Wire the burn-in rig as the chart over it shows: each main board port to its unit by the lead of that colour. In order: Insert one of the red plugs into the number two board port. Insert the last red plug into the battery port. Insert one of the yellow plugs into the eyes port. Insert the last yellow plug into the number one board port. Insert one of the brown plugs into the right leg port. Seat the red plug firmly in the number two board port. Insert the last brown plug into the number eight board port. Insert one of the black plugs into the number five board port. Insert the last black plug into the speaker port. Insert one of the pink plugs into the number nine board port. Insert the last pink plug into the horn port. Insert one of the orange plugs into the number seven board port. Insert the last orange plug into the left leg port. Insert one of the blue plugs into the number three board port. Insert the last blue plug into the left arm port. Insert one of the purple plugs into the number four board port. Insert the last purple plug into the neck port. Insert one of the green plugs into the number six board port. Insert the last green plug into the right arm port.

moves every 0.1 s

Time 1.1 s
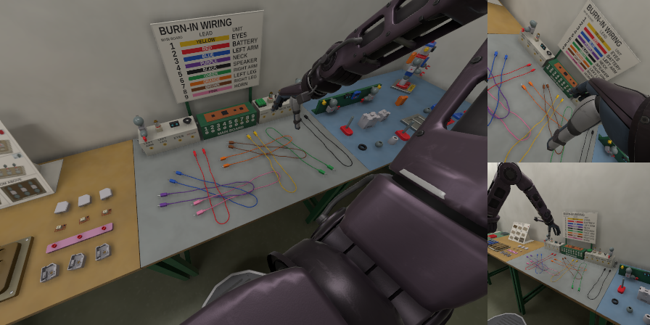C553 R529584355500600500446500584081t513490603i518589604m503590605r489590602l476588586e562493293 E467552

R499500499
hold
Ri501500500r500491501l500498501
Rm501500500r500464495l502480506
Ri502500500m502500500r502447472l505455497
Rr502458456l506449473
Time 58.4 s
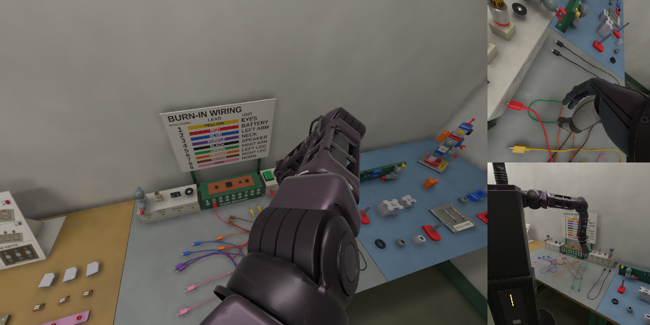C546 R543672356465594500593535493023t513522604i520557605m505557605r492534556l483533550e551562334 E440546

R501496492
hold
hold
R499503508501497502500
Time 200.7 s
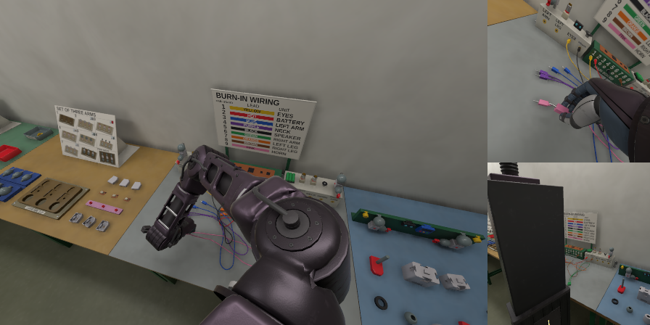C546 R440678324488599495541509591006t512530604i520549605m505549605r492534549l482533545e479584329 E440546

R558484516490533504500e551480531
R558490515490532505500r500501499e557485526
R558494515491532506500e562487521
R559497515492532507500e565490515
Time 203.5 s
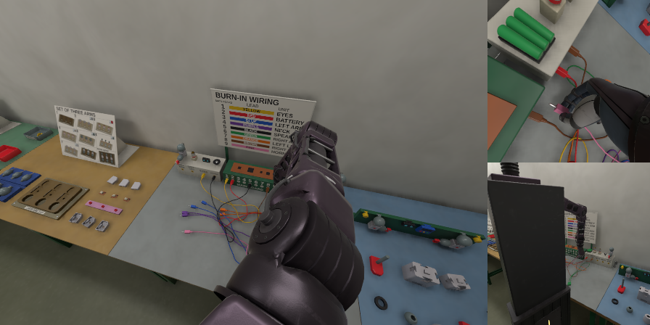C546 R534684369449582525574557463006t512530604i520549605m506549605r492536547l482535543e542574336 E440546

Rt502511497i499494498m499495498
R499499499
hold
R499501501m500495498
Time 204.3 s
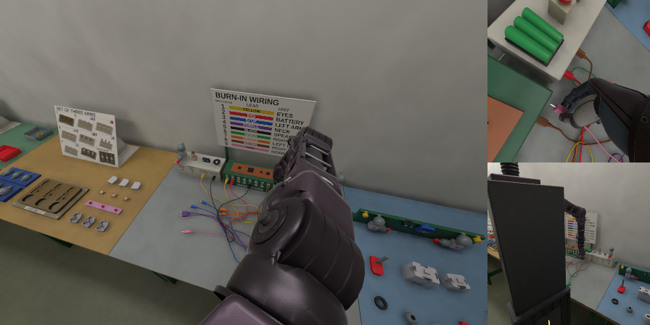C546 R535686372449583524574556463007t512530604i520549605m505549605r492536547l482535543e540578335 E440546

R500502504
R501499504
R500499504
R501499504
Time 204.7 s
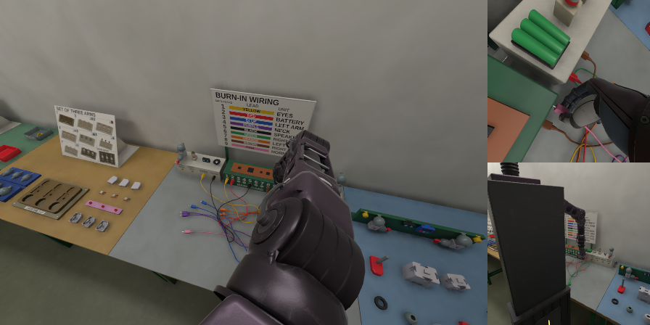C546 R536687374449583524574556463007t512530604i520549605m505549605r492536547l482535543e539580335 E440546

R500499504
R501498505501500499500t502512496i498493497m500494497
R500498506t503513495i498492497m500493497
R500498507t504515494i498491496m500492496
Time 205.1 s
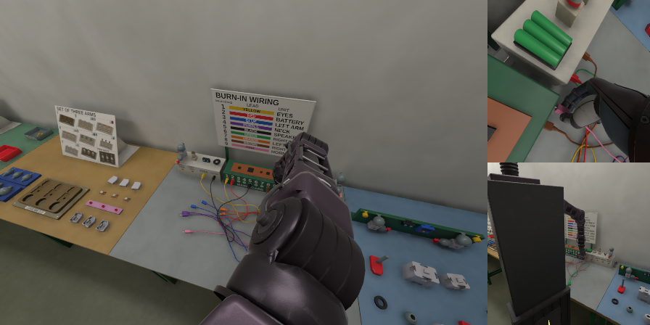C546 R536687375449583523574556463006t511530604i520549605m505550605r492536547l482535543e539582335 E440546

R500498506501500500500t504515494
R501498506
hold
hold
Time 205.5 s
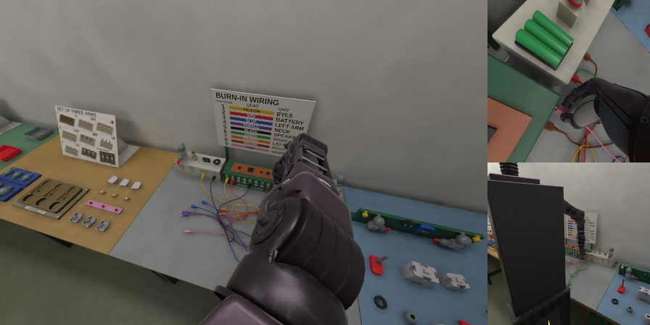C546 R536687375449583523574556463006t511531604i519549605m505550605r492536547l482535543e538582335 E440546

R499498502
R498498498
R497498494
R497498490
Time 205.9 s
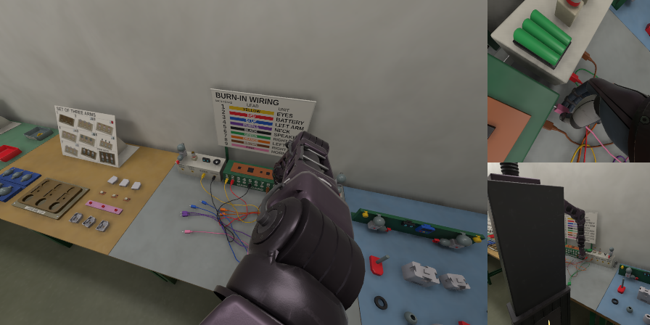C546 R536687374449583524574556464006t512531604i519549605m506550605r492536547l482535543e539580335 E440546

R497493488t503512496i499492498m499493497
R497487488t503510497i499493498m499494498
R497488493t503511496
Rt502511497
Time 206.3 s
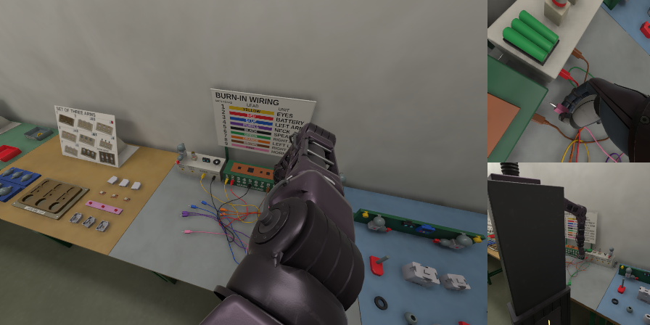C546 R535684370449583524574556464007t513530604i520549605m505549605r492536547l482535543e541575336 E440546

Rt501511496
R499499499
hold
hold
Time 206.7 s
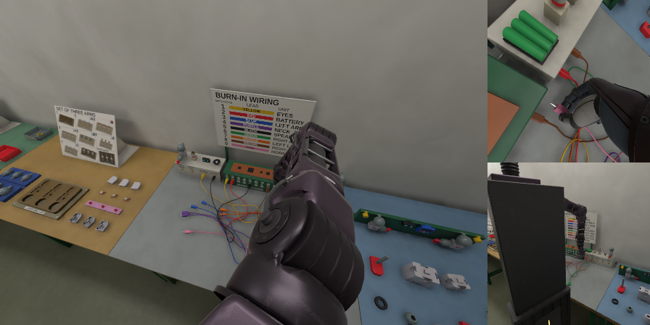C546 R535684370449583524574556464007t513530604i520549605m505549605r492536547l482535543e542575335 E440546

R500503502500497500500
R501508505501495500500
R501509506501494500500
R501506504501495500500
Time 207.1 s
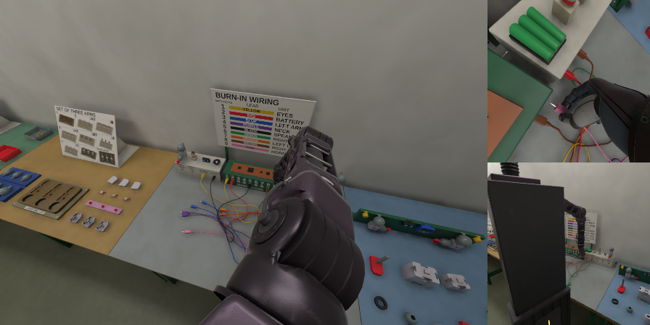C546 R535686372448583522576556468007t513530604i520549605m505549605r492536547l482535543e540578335 E440546

R501503504
R501501504
R500499504
R500499504
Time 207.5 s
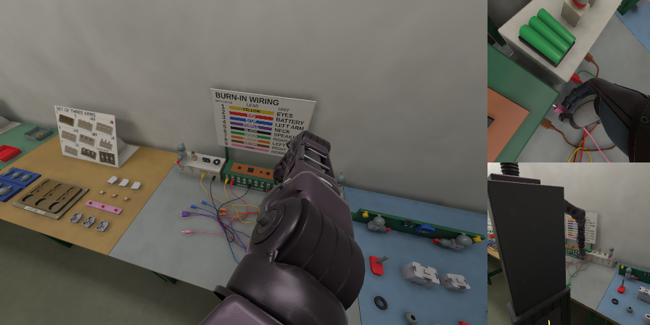C546 R536687374447582521577557470007t513530604i520549605m505549605r492536547l482535543e540580334 E440546

R500499504t500511497
R500499504
R500498503
R500498504t501513495i499492497m500494497
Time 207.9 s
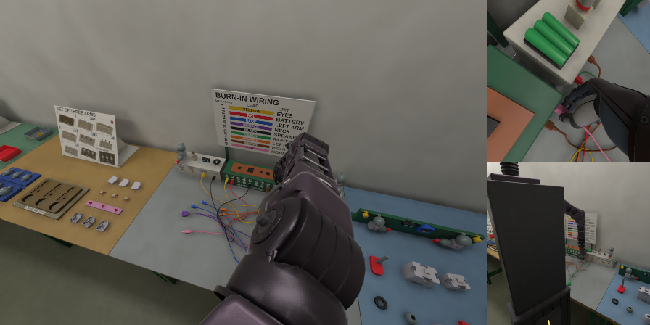C546 R536687375447582520577557470007t512530604i519549605m505549605r492536547l482535543e539582334 E440546

Rt502514495i499491497
Rt502516494i498490496m500493496
Rm500492496
hold
hold
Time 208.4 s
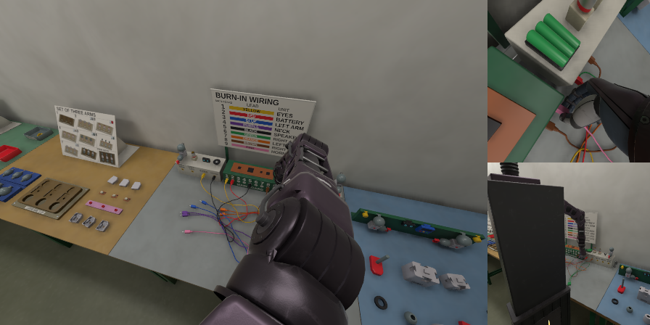C546 R536687376447583520577556470006t512530604i519549605m505549604r492536547l482535543e539582334 E440546

R499499501t504525488i498486494m500488493
R499499500t506535479i497480490m499482490
R500499502t506536478m499482489
R500498504i497479490
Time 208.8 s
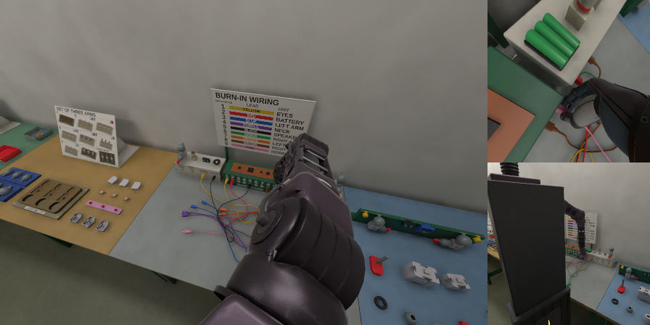C546 R536687376447583520577556470005t511532604i521549605m505549605r492536547l482535543e539582334 E440546

R499498507t506534479i495479489m498481488
R499498508
R499498509
R498497511
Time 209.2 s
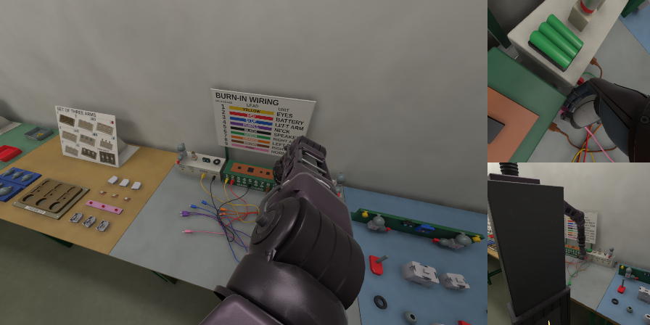C546 R536687377447583519577556469004t511532603i520549605m505550605r492536547l482535543e538584335 E440546

R498496512
R499495512t507535477i496480490m499482489
R501495511
R501497507
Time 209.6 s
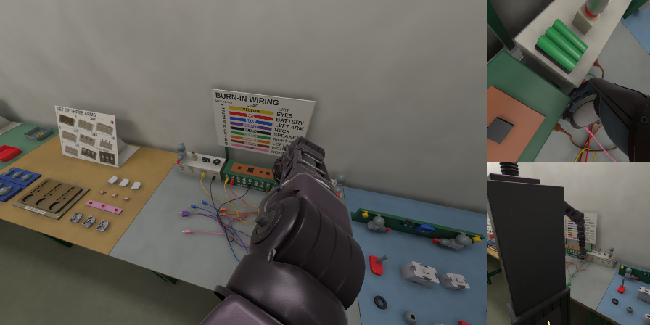C546 R536687379447583519577556469004t511533603i520551605m504550605r492536547l482535543e537585334 E440546

R502498506t507533478m500481489
R502499506
hold
R502499507
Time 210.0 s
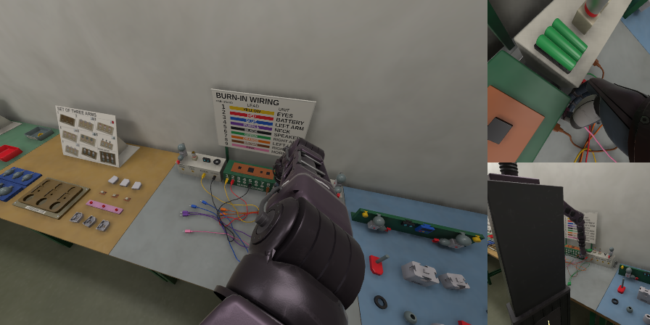C546 R537687379447583520577556469004t512533603i520550605m505550605r492536547l482535543e537586334 E440546

hold
hold
R502499504
R502499500
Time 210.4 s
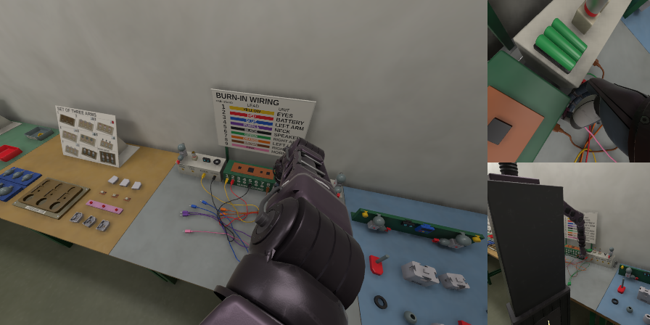C546 R537687379447582520577557469005t512533603i520550605m505550605r492536547l482535543e538586334 E440546

R501499498
R500499496
hold
hold
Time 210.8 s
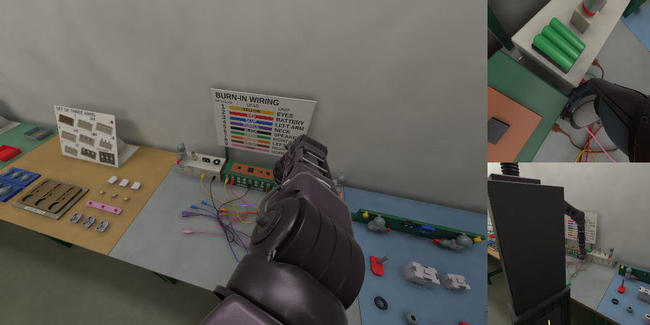C546 R536687377447582521577557470005t512532603i520550605m506549605r492536547l482535543e539583334 E440546

hold
R500499496
R500499495
hold
hold
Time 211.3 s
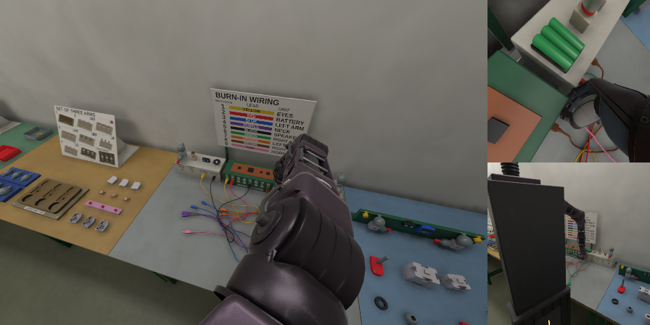C546 R536687377447582521577557470005t513532603i520550605m506549605r492536547l482535543e539582334 E440546

Rt503527486i497485494m499486493
Rt501510496i499495498m499495498
Rt500499500i500501500m499501500
Rt499497500i499503500m498503500
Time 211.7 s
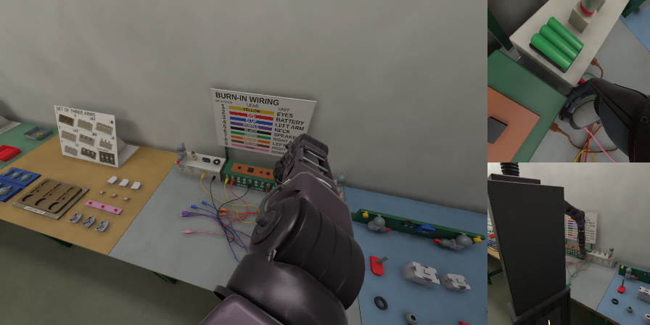C546 R536687376447582521577557470008t514530604i521551605m506550605r492536547l482535543e539582334 E440546

Rt499496500i500505500m500505500
Rt499494500i500505500m500505500r500499504l500498502
Rt499494500i500502500m500503500r500499503l500499502
Rt499497501r500498506l500499505
